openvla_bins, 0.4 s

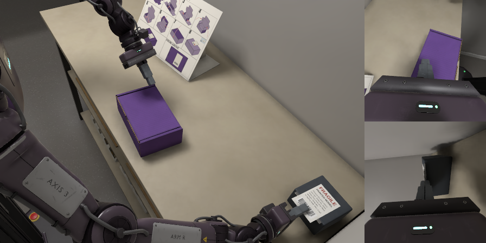R 328 239 804, 89 -24 40, -14 68 72, 0. L -107 -136 1005, 43 88 21, -74 48 -47, 0. Base. Camera 1665, 6 -65 -76

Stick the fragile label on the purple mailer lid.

128 125 123 128 128 128 0 128 128 128 128 128 128 1 128 128 128
